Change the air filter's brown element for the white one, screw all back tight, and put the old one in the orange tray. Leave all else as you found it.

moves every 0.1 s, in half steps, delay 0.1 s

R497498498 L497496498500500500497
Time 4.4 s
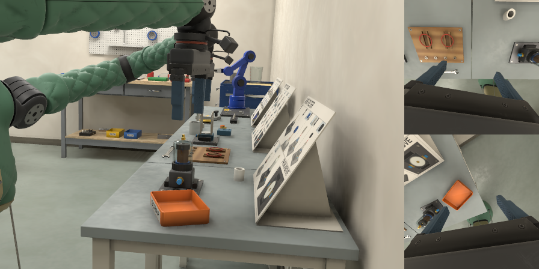C510 R495530467500600500468500405110e406491378 L500537612500600500468500405110e419515703

R485498496 L496496489500510500500
R469498494 L494496475500528500492e521496488
R442496487500502500500 L489498452500548500500e530484480
R417496481500504500500 L485500426500568500493e538462469
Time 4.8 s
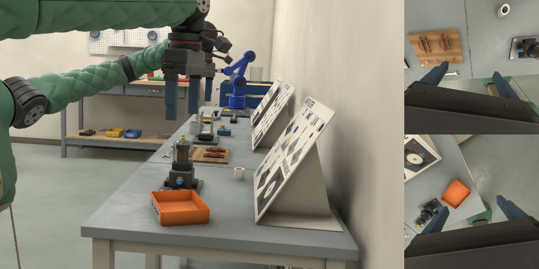C510 R490530466500600500468500405110e404492376 L500537608500600500455500411102e420514702

R396496475500506500500 L482496407501586498500e546448459
R388496476500506500500 L483498400500596500493e550446453
R385498477502504501500 L481504396500602500500e554448448
R388496479502504501500 L482506397500602500497e556452445
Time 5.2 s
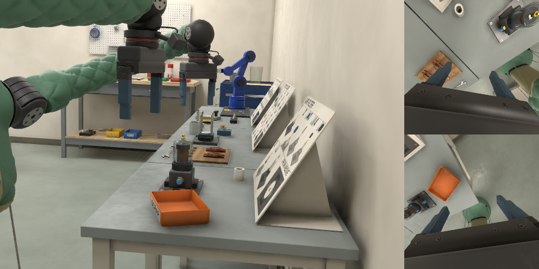C510 R468530462500600500465500407110e391491366 L497538588500600501410500457088e428505694

R396496479500506500500 L482508397499604502500e560458440
R407498481 L481508398499604502500e561462435
R422498484502504501500 L481510401498602499500e557464433
R438496489500506503500 L483514405498600499500e557474433
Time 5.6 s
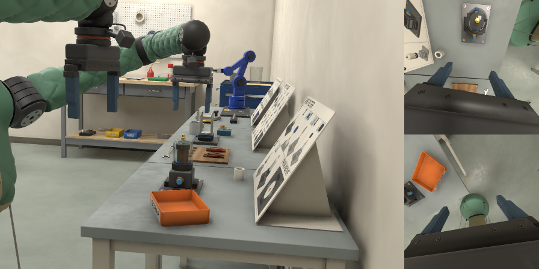C510 R447530457501600500462500408110e376492357 L493540566500600501406500533085e440495682

R454496491 L485516414500602500500e559486434
R472498494500502500500 L486520425499602502500e554496441
R482498497 L489522442499596502500e545504454
L491522458498588499500e536512465
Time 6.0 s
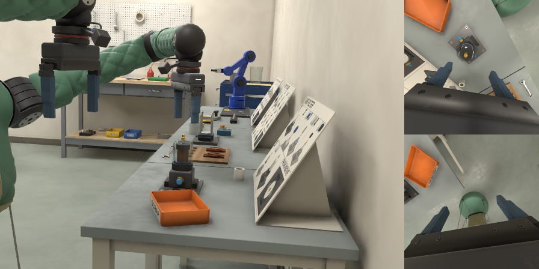C510 R439530456500600500459500409110e369493353 L490545548500600501455499589085e451491669

L493520472498574499500e528514476
L497516488498554499500e518514486
L495510496500534500500
hold
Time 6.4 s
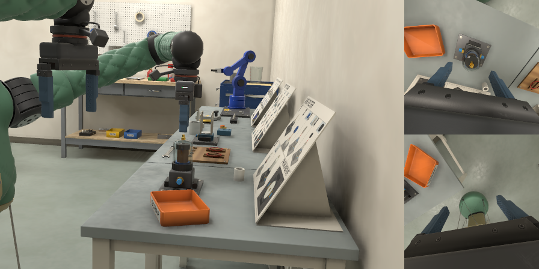C510 R439530456500600500459500409110e368493353 L490550543500600500504500600085e456493665

hold
L498496499
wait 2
R496496499 L497494500
hold
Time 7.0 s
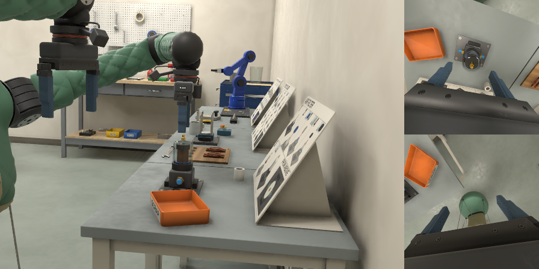C510 R439530456500600500459500409110e368493353 L489550543500600500506500600085e456494665

hold
hold
L498514499500504500497
L498534499500508500500
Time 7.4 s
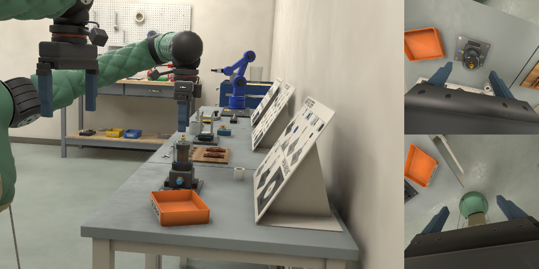C510 R438530456500600500459500409110e368493353 L489549543500600500506500600085e456494665

L498554499500514500500
L498562499500520500489e516526495
L497558500500520500500e514522495
L497548500498520499500e512520494
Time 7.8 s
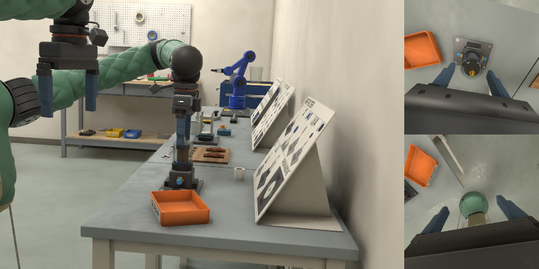C510 R439530456500600500459500409110e368493353 L489560543500600500516500599071e458499665

L497534500498516499500
L497518500500510500500
hold
hold
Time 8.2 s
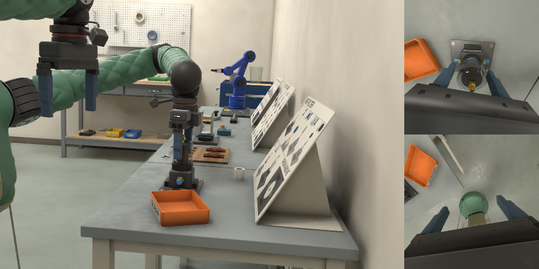C510 R438530456500600500459500409110e368493353 L489569543500600500528500596071e459502665

L498498499500500500460
L498498499500500500460
L498496499500500500460
L498496499500500500490
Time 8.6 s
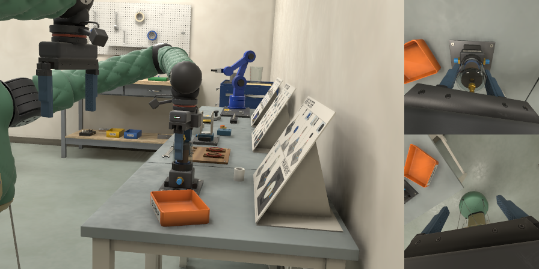C510 R438530456500600500459500409110e368493353 L489569543500600500528500596053e459502665

L498496499498500499490
L498496499500500500490
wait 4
L498496499500490500500
L498496499500476500500
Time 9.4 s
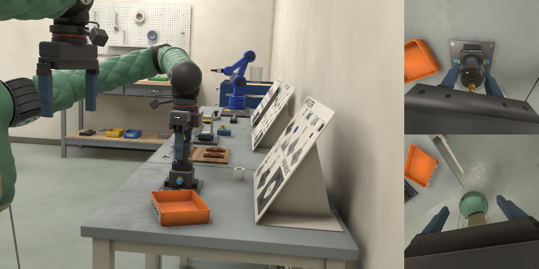C510 R438530456500600500459500409110e368493353 L489569543500600500528500596053e459502665

L498496499500456500500
L498496499500436500500e503486490
L498496499500412500500
L498496499500396500500e502484491
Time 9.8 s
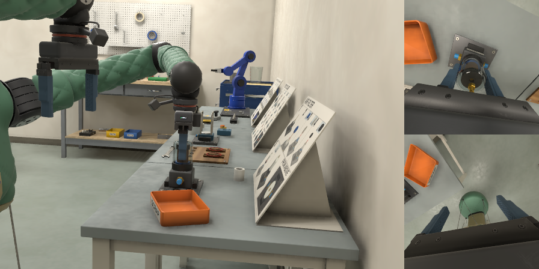C510 R438530456500600500459500409110e368493353 L489569543500600500491500600053e459501665

L498496499500390500500
L498496499501388498500e501482488
L498496499501388498500
L498496499501388498500e501476486
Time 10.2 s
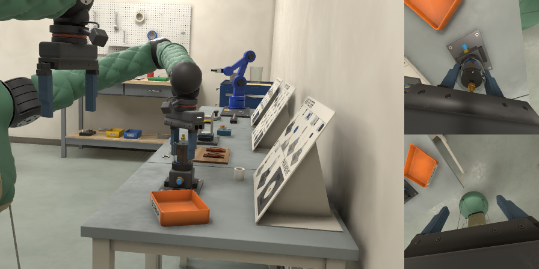C510 R438530456500600500459500409110e368493353 L489569543500600500420500560053e458497664

L498496499501390498500
L498496499500390500500e501478486
L498496499500388500500
L497496500500392500500e500478483
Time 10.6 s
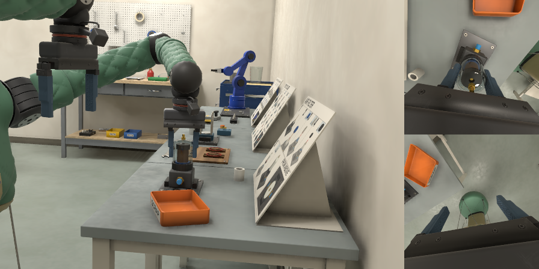C510 R438530456500600500459500409110e368493353 L489569543500600500402500481053e457493664

L498496499500390500500
L498496499500388500500e500476483
L498496499500390500500
L498496499500392500500e499474482
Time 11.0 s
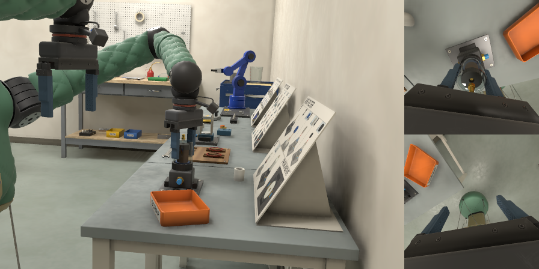C510 R438530456500600500459500409110e368493353 L489569543500600500447500415053e455488662

L497496500500388500500
L498496499500390500500e499472482
L498496499500388500500
L498496499500390500500e497468478
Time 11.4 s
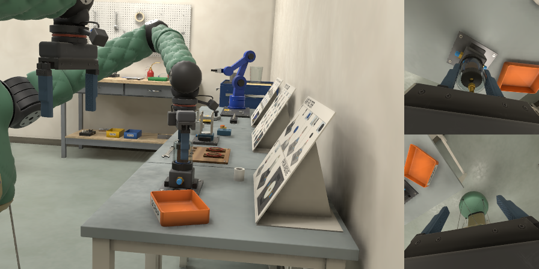C510 R438530456500600500459500409110e368493353 L489569543500600500528500404053e453482660

L498496499500392500500
L498496499500390500500
L497496498500402500500e512514497
L497496498500422500500e528556513
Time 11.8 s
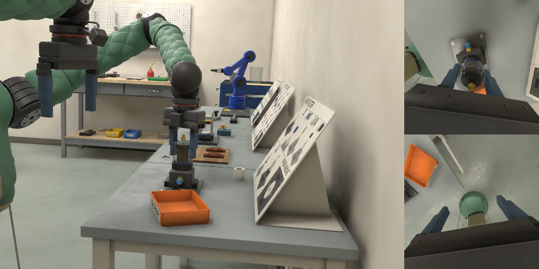C510 R438530456500600500459500409110e368493353 L489569543500600500589500454053e451476658

L498496499500454500500
L498496499500484500500e516522499
hold
hold
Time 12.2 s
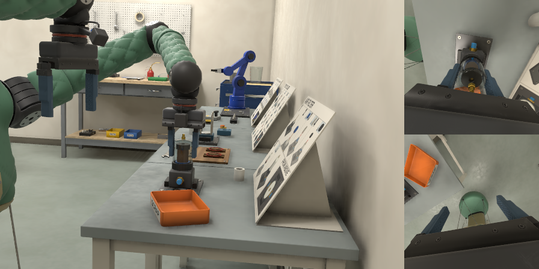C510 R438530456500600500459500409110e368493353 L489569543500600500598500481053e454483660

L497496498500500500510
hold
hold
hold
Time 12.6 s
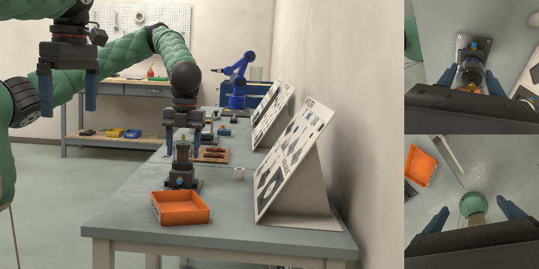C510 R438530456500600500459500409110e368493353 L489568543500600500598500482063e454483661

L497498500500506500500
L497498500500536500500
L497496500500570500500e513520500
L499498502500594500500
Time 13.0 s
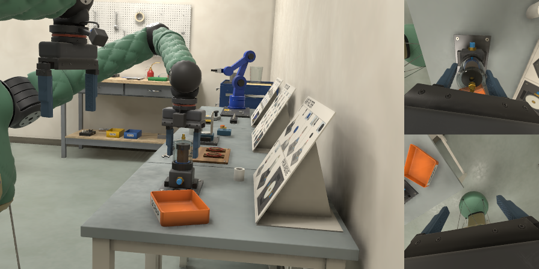C510 R438530456500600500459500409110e368493353 L489568543500600500593500463063e454484661

L500498500500604500500e513524500
L497498500500608500500
L498496499500612500500e514524498
L497498500500612500500
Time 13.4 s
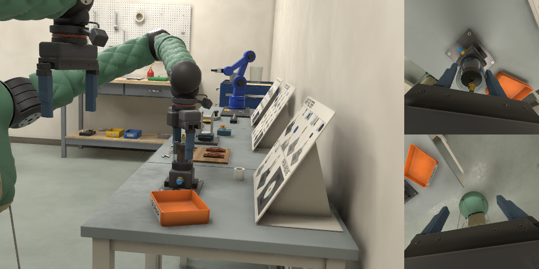C510 R438530456500600500459500409110e368493353 L489568543500600500540500409063e456490663

L497498500500612500500e514522495
L498498499500612500500
L498496499500610500500e514522495
L497496500500608500500
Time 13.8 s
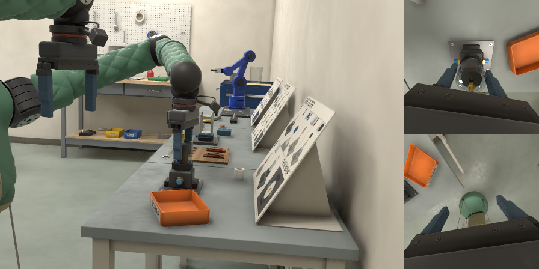C510 R438530456500600500459500409110e368493353 L489568543500600500459500409063e457495664

L497496500500612500500e512518494
L498498499500610500500
L498498499501612498500e513516490
L497498500501612498500
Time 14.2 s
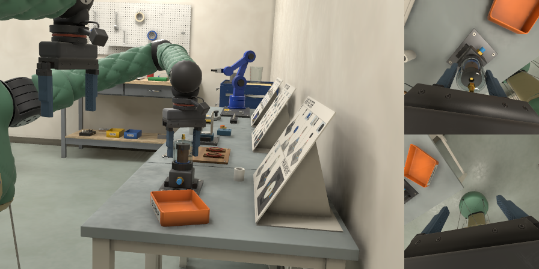C510 R438530456500600500459500409110e368492353 L489568543500600500405500470063e458499665

L497496500500608500500e510516493
L498496499500610500500
L498496499500608500500e511516496
L497498500500608500500
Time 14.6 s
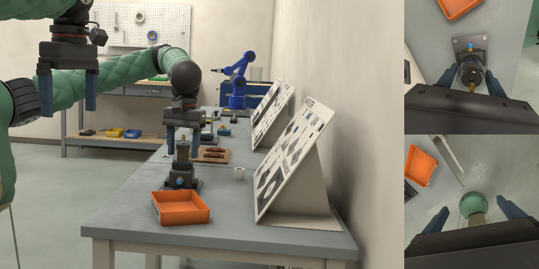C510 R438530456500600500459500409110e368493353 L489568543500600500413500550063e459502665

L497498500500612500500e509516494
L497498500500612500500
L498496499500610500500e510514493
L498496499500598500500
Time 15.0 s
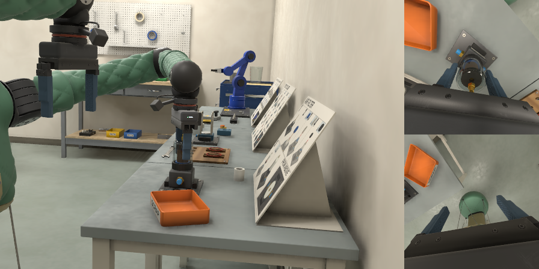C510 R438530456500600500459500409110e368493353 L489568543500600500479500598063e460506666

L497498498500582500500e509510494
L497500500500548500500
L498496499500518497500
hold
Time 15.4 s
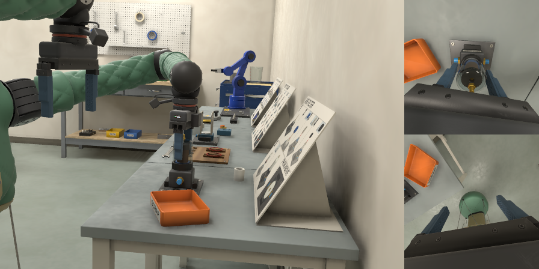C510 R438530456500600500459500409110e368493353 L489569543500600500528500596063e461508666

L498496499500500500460
L497496500500500500460
L497496500500500500460
L496496499500500500490
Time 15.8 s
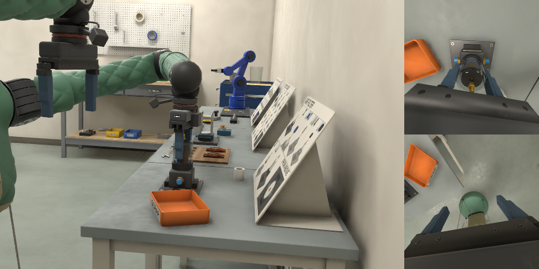C510 R439530456500600500459500409110e368493353 L490568543500600500529500596053e461508666

L496496499500494500490
L496496499500464500490
L496496499500430500500e504492491
L496496499500406500500
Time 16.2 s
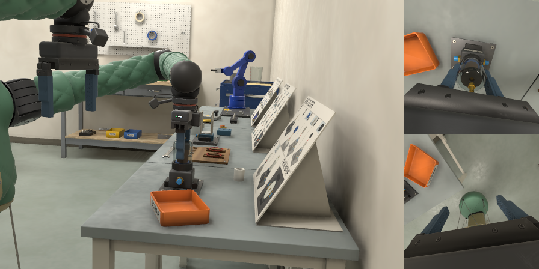C510 R439530456500600500459500409110e368493353 L490568543500600500511500599053e461508666

L497496498500394500500e503486490
L497496498500390500500
L497496498500390500500e503484490
L496496499500388500500
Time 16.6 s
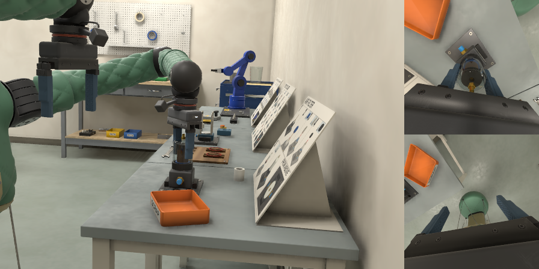C510 R438530456500600500459500409110e368493353 L489568543500600500438500578053e460505666

L497496498500386500500e502484491
L497496498500388500500
L497496498500390500500e503484490
L498496499500388500500
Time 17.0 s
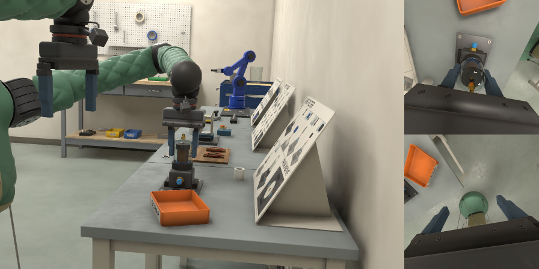C510 R438530456500600500459500409110e368493353 L489568543500600500400500505053e459501665

L498496499500390500500e501482488
L498496499500390500500
L498496499500388500500e501480488
L498496499500390500500
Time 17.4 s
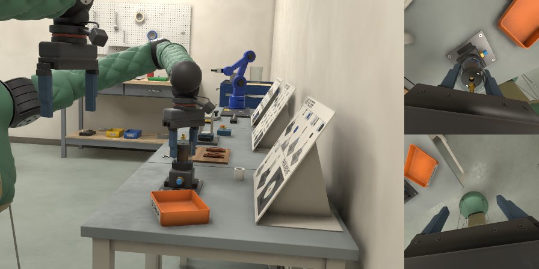C510 R438530456500600500459500409110e368493353 L489568543500600500428500430053e458498665

L498496499500388500500e501478486
L498496499500388500500
L498496499500390500500e501478486
L498496499500390500500
